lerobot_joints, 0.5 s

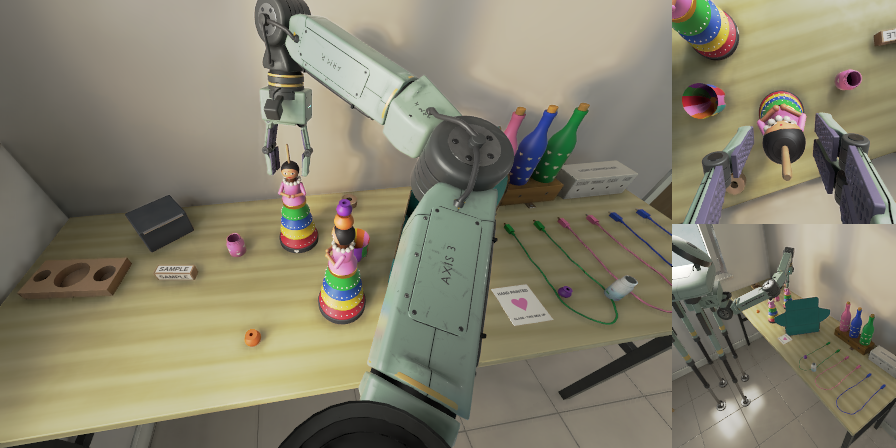R joints 15 109 -77 73 -65 111 -118, 706 238 227, -18 1 -98, -6 100 3, 56. Torso joints 613. Base. Camera 236 20 546, 70 17 -69, 24 -97 0
{"j1.pos": 14.9, "j2.pos": 109.0, "j3.pos": -77.4, "j4.pos": 73.1, "j5.pos": -64.8, "j6.pos": 110.6, "j7.pos": -117.8, "grip.pos": 47, "t1.pos": 612.9, "forward.pos": 0.0, "left.pos": 0.0, "turn_left.pos": 0.0}

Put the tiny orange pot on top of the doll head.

{"j1.pos": 12.5, "j2.pos": 113.7, "j3.pos": -75.8, "j4.pos": 66.8, "j5.pos": -65.1, "j6.pos": 113.6, "j7.pos": -119.3, "grip.pos": 47, "t1.pos": 613.0, "forward.pos": 0.0, "left.pos": 0.0, "turn_left.pos": 0.0}
